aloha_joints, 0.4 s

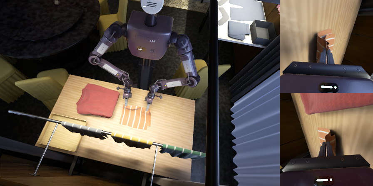R joints 28 38 -105 97 46 -49 -27, 394 -103 885, 72 7 -69, -69 1 -72, 3. L joints 40 35 -119 96 45 -55 -15, 396 94 885, 72 -8 -69, 69 0 72, 2. Torso joints 940. Base. Camera 942 78 2265, -45 -5 -89, -20 98 4
[0.693, 0.606, -2.083, 1.673, 0.789, -0.956, -0.269, 0.02, 0.483, 0.666, -1.830, 1.686, 0.810, -0.862, -0.473, 0.02, 0.940, 0.000, 0.000, 0.000]

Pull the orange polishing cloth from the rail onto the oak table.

[0.617, 0.531, -2.176, 1.564, 0.907, -0.936, -0.259, 0.00, 0.401, 0.602, -1.890, 1.572, 0.910, -0.808, -0.474, 0.04, 0.940, 0.000, 0.000, 0.000]
